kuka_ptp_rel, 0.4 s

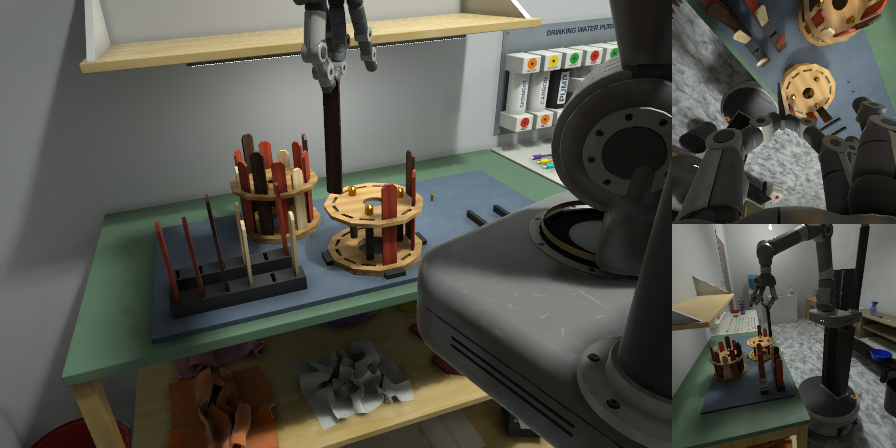R joints -26 6 -25 107 -21 78 36, 522 14 383, 3 -3 -100, 55 -84 4, 0, tips 0 -15 175, 30 97 175, 0 9 177, -30 104 173. Torso joints 784. Base. Camera -137 426 521, 76 -46 -46, -55 -84 -6

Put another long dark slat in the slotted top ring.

PTP_REL {A1 2.59, A2 -2.35, A3 -1.12, A4 8.50, A5 1.46, A6 -9.86, A7 -8.93}
GRIP(0.0)
SET_index({index_x 0.0, index_y -3.3, index_z 0.8})
